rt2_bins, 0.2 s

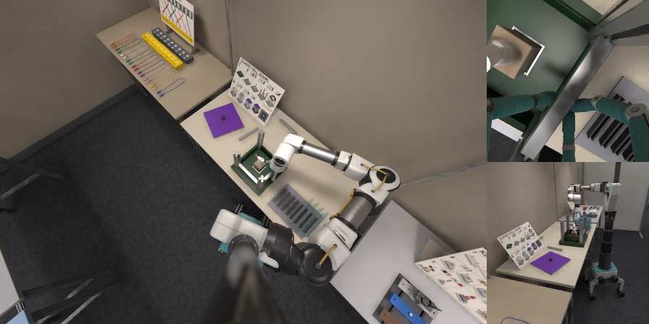R 381 -15 1008, 2 1 -100, -34 -94 -2, 12, tips 0 -21 199, 3 6 197, -7 6 197. Base. Head 24 69. Camera 29 16 1995, 33 15 -93, 40 -92 0

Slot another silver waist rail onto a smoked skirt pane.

0 128 128 112 128 128 128 239 128 128 128 128 128 128 128 128 128 128 128 128 128 128
